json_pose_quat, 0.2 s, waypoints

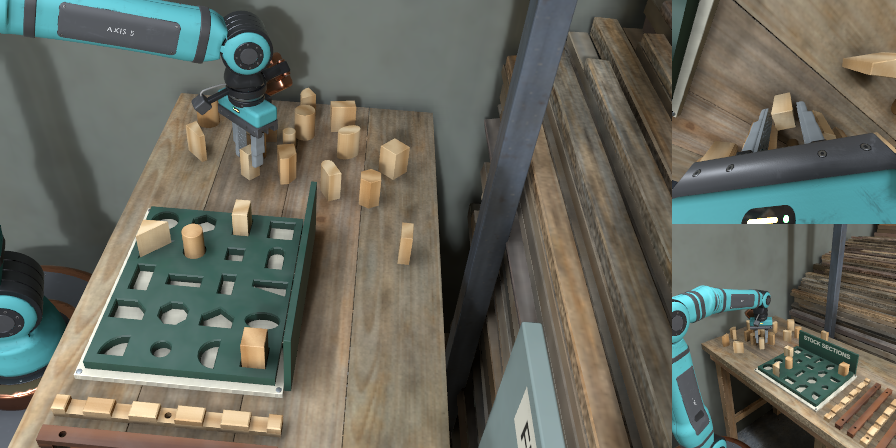R 531 152 49, -1 0 -100, -73 68 1, 36. Camera 695 -863 791, 0 75 -67, 100 3 4
{"arm": {"position": [0.531, 0.152, 0.049], "rotation": [0.002, 0.399, -0.917, -0.002], "gripper": 0.036}}

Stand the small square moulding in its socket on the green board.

{"arm": {"rotation": [0.000, 0.399, -0.917, 0.002], "gripper": 0.000}}
